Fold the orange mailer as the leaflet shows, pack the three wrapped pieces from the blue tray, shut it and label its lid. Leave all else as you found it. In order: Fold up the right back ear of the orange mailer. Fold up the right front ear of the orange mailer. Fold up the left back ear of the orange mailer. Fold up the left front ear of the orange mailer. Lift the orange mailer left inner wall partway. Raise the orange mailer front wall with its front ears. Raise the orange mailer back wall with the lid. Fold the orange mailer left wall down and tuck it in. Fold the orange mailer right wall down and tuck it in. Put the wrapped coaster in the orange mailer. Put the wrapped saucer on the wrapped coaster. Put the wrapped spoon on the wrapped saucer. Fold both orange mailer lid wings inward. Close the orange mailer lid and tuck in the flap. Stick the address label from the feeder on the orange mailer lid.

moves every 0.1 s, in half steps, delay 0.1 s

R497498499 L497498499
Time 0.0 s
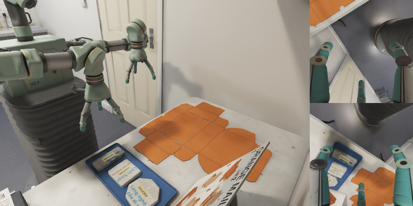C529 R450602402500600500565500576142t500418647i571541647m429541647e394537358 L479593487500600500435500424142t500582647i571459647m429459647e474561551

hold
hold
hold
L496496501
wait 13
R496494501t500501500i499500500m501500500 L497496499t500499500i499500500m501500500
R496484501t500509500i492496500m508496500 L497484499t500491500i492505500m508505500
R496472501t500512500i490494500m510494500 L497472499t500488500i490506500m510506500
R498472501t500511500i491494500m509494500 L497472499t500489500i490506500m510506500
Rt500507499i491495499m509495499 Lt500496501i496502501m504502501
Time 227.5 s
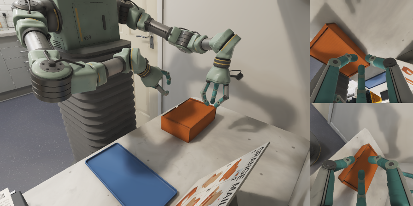C529 R512590447554569548582469452037t500473647i523513646m477513646e434547366 L559596421489599491562500422023t500519646i517491646m483490646e540549491

B476548461
B481539468
B486528476
B492516487
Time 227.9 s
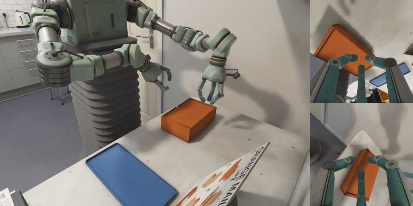C529 R513591459559569541576469443037t500473647i523513646m477513646e426546386 L557596427488599492553500415023t500519646i517490646m483490646e546549498

hold
hold
hold
hold
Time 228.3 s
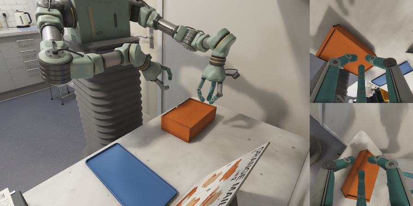C529 R513591460560569540575470441037t500473647i523513646m477513646e425546390 L557596427488599493551500414023t500519646i517490646m483490646e547549499

hold
hold
hold
hold
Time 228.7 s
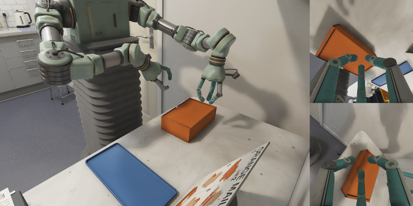C529 R513591460560569540575469441037t500473647i523513646m477513646e425546390 L557596427488599493551500414023t500519646i517490646m483490646e548549500

hold
hold
hold
hold
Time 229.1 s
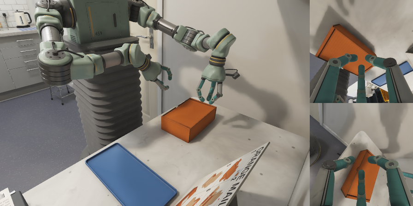C529 R513591460560569540575469441037t500473647i523513646m477513646e425546391 L557596427488599493551500414023t500519646i517490646m483490646e547549500

R472496479496502500500 L494496502502486499500
R446496450489506500500 L492494501506472500500
R413494418485510499500 L487494499508458499500
R392492398481512501500 L484492498510452498500
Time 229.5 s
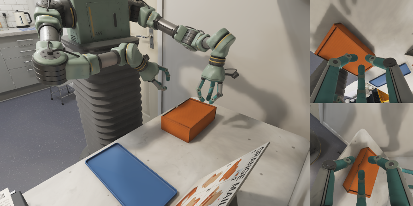C529 R509591456561570537574468441037t500473647i523513646m477513646e422546389 L556596427488599493557501418023t500519646i517490646m483490646e548549500

R379492386479514502500 L484492498512448498500
R373492382477514502500 L484492498513448499500
R372494380477514500500 L487492499511448500500
R372494380477514500500 L487494501511448500500
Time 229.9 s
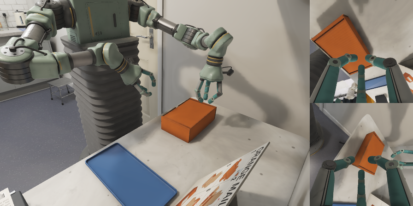C529 R491590438562574525570462440037t500473647i523513646m477513646e402542382 L554595427491600497577505436023t500519646i517490646m483490646e548546498

R373494382475516503500 L487494501510448498500
R373492382475516503500 L487492501512448498500
R375492381475516503500e338448520 L487492499510448498500
R374494379477514500500e340446534 L487494501511448500500
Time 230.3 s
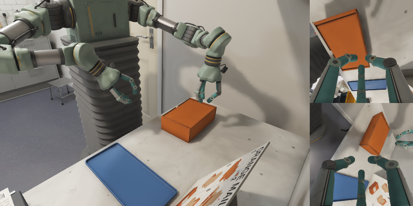C529 R472589419563577510565454439037t500473647i523513646m477513646e376536381 L552595426492600500591508460023t500519646i517490646m483490646e548544497

R375496381477514500500 L489494500511448500500
R375498381477514500500 L489492500511448500500
R375500381477516502500 L489492500512448498500
R375502381475516503500 L487494501512448498500
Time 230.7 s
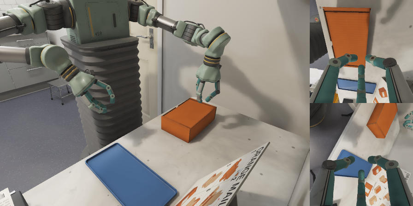C529 R453589400563577496561447441037t500473647i523513646m477513646e351528387 L551594426491600504599509487023t500519646i517490646m483490646e548541494

R373504382475516503500 L489494500510448498500
R375506381475514503500 L489494500511448500500
R375508381477514500500 L490494502511450500500
R375510381477514500500 L492494501508456499500
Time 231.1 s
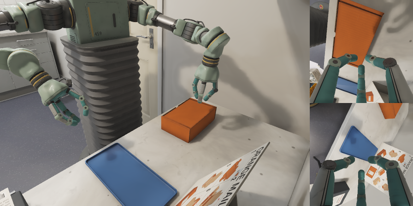C529 R433590381561577482557441443037t500473647i523513646m477513646e333522398 L549594426491599507598508515023t500519646i517490646m483490646e547539492

R374510379475516501500 L494496502506470500500
R374510379475516501500
R374508379475516503500
R375508381475516503500 L499496503
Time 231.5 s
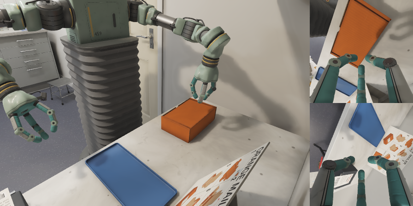C529 R414592362559574468553434446037t500473647i523513646m477513646e322518408 L548593426490599509595507531023t500519646i517490646m483490646e547537491

R375508381475514503500 L499496503500498500500
R378508384477514500500
R392506398479512502500
R413504418481512501500
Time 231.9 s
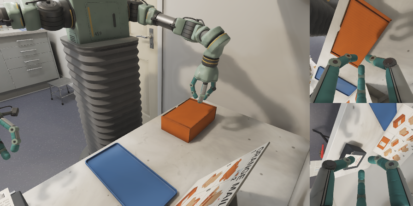C529 R395594344556570455549429450037t500473647i523513646m477513646e319515412 L548593426490599509594507532023t500519646i517490646m483490646e547537491

R443500447
hold
hold
hold
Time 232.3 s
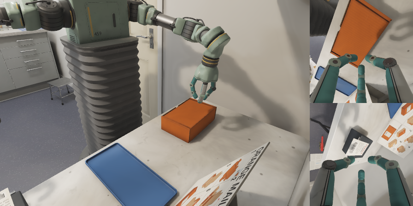C529 R386595335553567448548426453037t500473647i523513646m477513646e319515412 L548593425490599509594507532023t500519646i517490646m483490646e547537491

L500498504
hold
hold
hold
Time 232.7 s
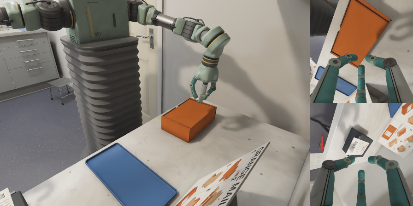C529 R386595335553567448548426453037t500473647i523513646m477513646e319515412 L548593426490599509594507532023t500519646i517490646m483490646e547537491

hold
hold
hold
L501498504
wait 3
R495510498492502497500
R499524503489500489500e513506484 Le497500497
R498536507485498484500e514516482
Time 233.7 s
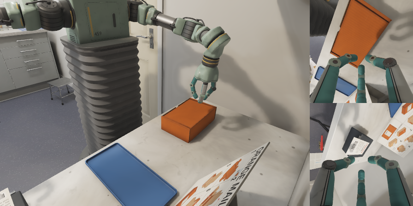C529 R385595334554566447547424454037t500473647i523513646m477513646e319515412 L548593426490599509594507532023t500519646i517490646m483490646e547537491

R501546508481498477500e521526477
R498560507474498471500
R497574503467498465500
R499582498465498464500
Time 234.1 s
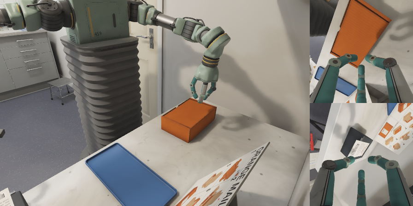C529 R386603334561553441538415463037t500473647i523513646m477513646e322518409 L548593426490599509594507532023t500519646i517490646m483490646e547537491

R509576490468500467500e570600449
R523556481478500476500
R534534472
R537514468
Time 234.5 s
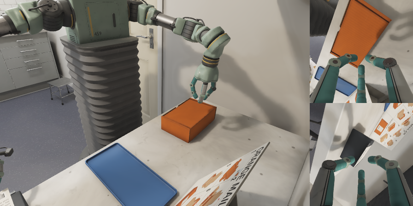C529 R387614332568533435524406477037t500473647i523513646m477513646e330531402 L548593426490599509594507532023t500519646i517490646m483490646e547536491

R534506472
R523500481
hold
hold
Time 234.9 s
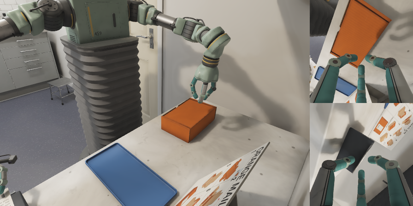C529 R392616328569531434522405478037t500473647i523513646m477513646e335536399 L548593426490599509594507532023t500519646i517490646m483490646e547536491

hold
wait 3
R501496504
R504494505
hold
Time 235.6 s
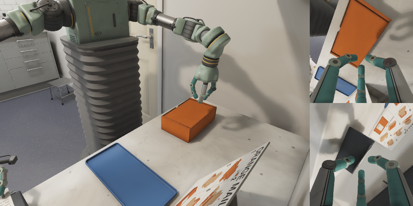C529 R392616327569531434522405478037t500473647i523513646m477513646e336536399 L548593426490599509594507532023t500519646i517490646m483490646e547536491

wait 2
Rt500501500
R500498504t500505500i496498500m504498500
R500500504
Rt500505500i496497500m504498500
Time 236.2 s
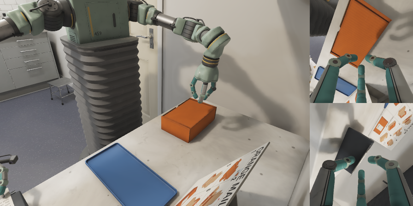C529 R393615327569531434522405478035t500475647i522513647m478513646e336536399 L548593426490599509594507532023t500519646i517490646m483490646e547536491

R500500504t500505500i496497500m504497500
Rt500505500i496497500m504497500
Rt500505500i496498500m504497500
Rt500505500i496498500m504498500
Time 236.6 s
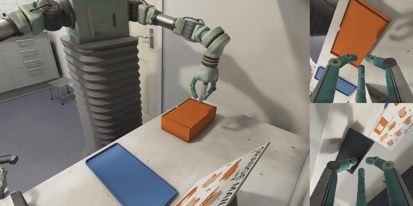C529 R393616328569531434522405478023t500481647i517510647m483510647e336537399 L548593426490599509594507532023t500519646i517490646m483490646e547536491

Rt500505500i496498500m504498500
Rt500505500i496498500m504498500
Rt500505500i496497500m504498500
Rt500505500i495497500m504497500
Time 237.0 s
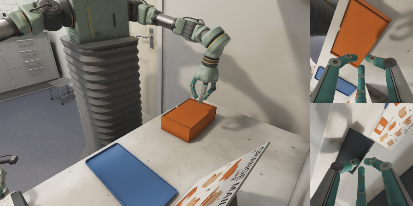C529 R393616328569531434522405478012t500488647i513507647m487507647e336537399 L548593426490599509594507532023t500519646i517490646m483490646e547536491

Rt500505500i495497500m505497500
Rt500505500i495497500m505497500
Ri494496499m506496499
Rt500503498i497497498m503497498
